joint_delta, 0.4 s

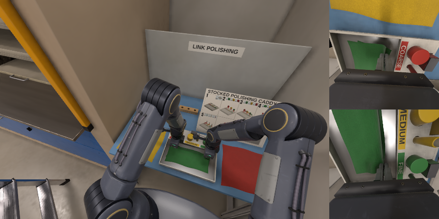R joints -14 56 -4 102 -34 31 -47, 455 -93 32, 0 0 -100, 100 0 0, 3. L joints -29 59 -24 102 4 27 103, 454 93 31, 0 -1 -100, 100 1 0, 2. Torso joints 592. Base. Camera 49 26 786, 65 22 -73, 32 -95 0

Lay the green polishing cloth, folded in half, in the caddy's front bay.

R506500504500502500495515 L500500500500500500500515 B500500500
